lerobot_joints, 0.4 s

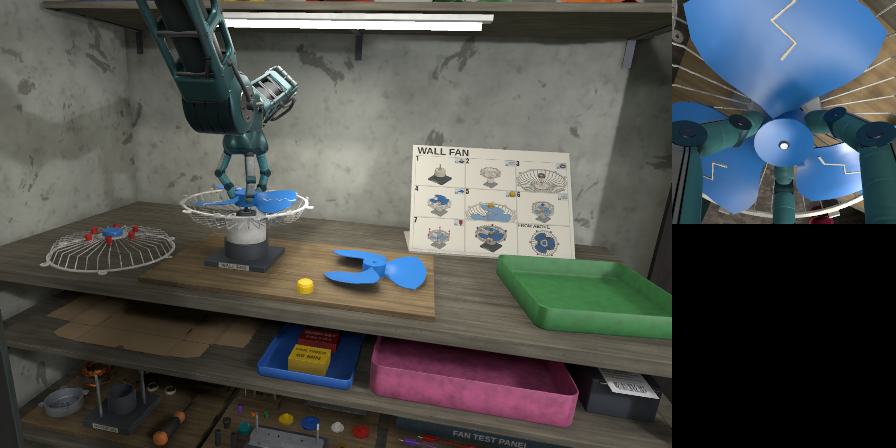R joints -46 32 73 41 -103 97, 355 389 163, 0 0 -100, 76 -65 0, 42, tips 0 -29 151, 25 14 151, -26 15 151. Torso joints 835. Base. Camera 15 -513 370, 52 81 -27, 85 -53 5
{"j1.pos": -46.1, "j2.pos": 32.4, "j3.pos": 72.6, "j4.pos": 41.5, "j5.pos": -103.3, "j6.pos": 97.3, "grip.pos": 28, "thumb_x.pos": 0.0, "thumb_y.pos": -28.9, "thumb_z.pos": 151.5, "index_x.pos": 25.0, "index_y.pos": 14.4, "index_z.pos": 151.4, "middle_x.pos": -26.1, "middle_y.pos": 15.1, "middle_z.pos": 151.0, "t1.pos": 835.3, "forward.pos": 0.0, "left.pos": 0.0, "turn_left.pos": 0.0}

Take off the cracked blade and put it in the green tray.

{"j1.pos": -46.1, "j2.pos": 33.1, "j3.pos": 75.8, "j4.pos": 42.2, "j5.pos": -106.3, "j6.pos": 100.1, "grip.pos": 19, "thumb_x.pos": 0.0, "thumb_y.pos": 4.9, "thumb_z.pos": 133.1, "index_x.pos": -13.8, "index_y.pos": -7.9, "index_z.pos": 123.7, "middle_x.pos": 12.2, "middle_y.pos": -7.5, "middle_z.pos": 124.4, "t1.pos": 835.3, "forward.pos": -0.1, "left.pos": 0.0, "turn_left.pos": 0.0}
